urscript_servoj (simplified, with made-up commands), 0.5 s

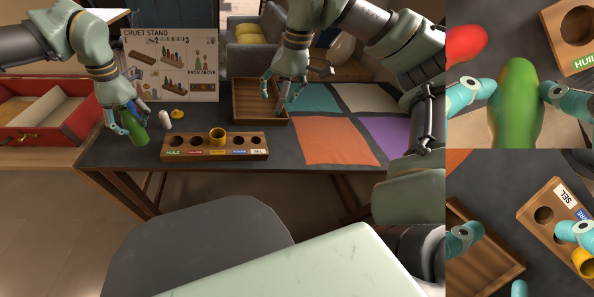R joints 105 54 -81 104 -128 137 91, 460 -301 189, 0 0 -100, 0 100 0, 74, tips 0 -45 146, 39 22 147, -39 23 146. L joints 109 27 -101 88 -107 108 -76, 536 136 140, 0 0 -100, -17 -98 0, 45, tips 0 28 146, 28 -16 146, -27 -16 146. Torso joints 245. Base. Head -16 50. Camera 100 -22 476, 61 -18 -77, -28 -96 0
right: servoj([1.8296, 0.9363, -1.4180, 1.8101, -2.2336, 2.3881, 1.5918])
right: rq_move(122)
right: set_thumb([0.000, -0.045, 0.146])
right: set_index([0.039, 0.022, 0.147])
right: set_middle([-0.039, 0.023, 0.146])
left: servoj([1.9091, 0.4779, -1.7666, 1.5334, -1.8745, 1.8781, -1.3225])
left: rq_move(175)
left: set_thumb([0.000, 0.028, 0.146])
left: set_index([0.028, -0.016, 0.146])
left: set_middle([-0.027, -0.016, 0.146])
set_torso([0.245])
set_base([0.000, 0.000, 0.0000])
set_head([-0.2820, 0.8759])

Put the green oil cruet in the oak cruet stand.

right: servoj([1.8296, 0.9367, -1.4174, 1.8112, -2.2333, 2.3882, 1.5924])
right: rq_move(123)
right: set_thumb([0.000, -0.044, 0.146])
right: set_middle([-0.039, 0.023, 0.147])
left: servoj([1.8828, 0.2708, -1.7244, 1.4500, -1.8641, 1.8686, -1.1878])
left: rq_move(201)
left: set_thumb([0.000, 0.014, 0.142])
left: set_index([0.011, -0.006, 0.140])
left: set_middle([-0.012, -0.006, 0.140])
